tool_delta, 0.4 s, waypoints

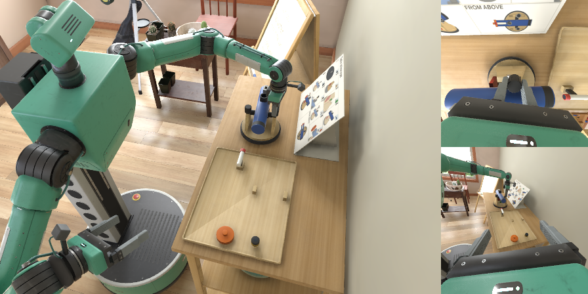R -247 694 356, 63 30 72, 77 -36 -53, 110. L 205 952 1034, 0 100 -1, -43 0 -90, 29. Base. Camera 1100, -3 75 66, 100 4 0

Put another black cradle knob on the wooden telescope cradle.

R500500500 L499500503500500505471 B500500500
